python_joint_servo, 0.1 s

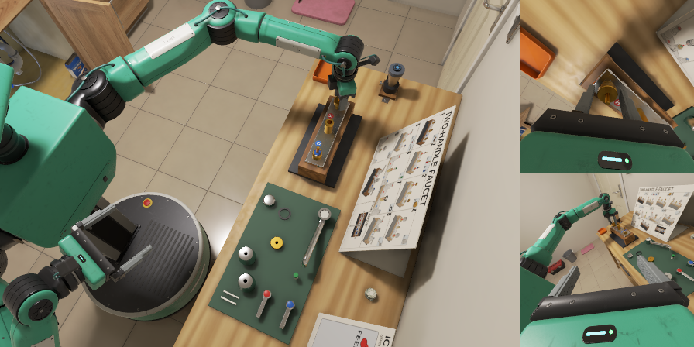R joints 61 39 -24 142 -92 70 34, 389 -53 1180, 27 90 -35, 91 -36 -23, 110. L joints 99 60 -105 58 -82 86 31, 661 618 923, 0 0 -100, 54 -84 0, 47. Torso joints 564. Base. Camera 798 -145 1937, -24 38 -90, 91 40 -7
right.servo_j([1.062, 0.678, -0.425, 2.478, -1.606, 1.224, 0.585])
right.gripper.move(0.110)
left.servo_j([1.731, 1.039, -1.830, 1.021, -1.437, 1.503, 0.534])
left.gripper.move(0.047)
torso.move(0.564)
base.move(0.000, 0.000, 0.000)

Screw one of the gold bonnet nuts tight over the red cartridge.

left.servo_j([1.731, 1.038, -1.830, 1.018, -1.436, 1.505, 0.532])
left.gripper.move(0.007)
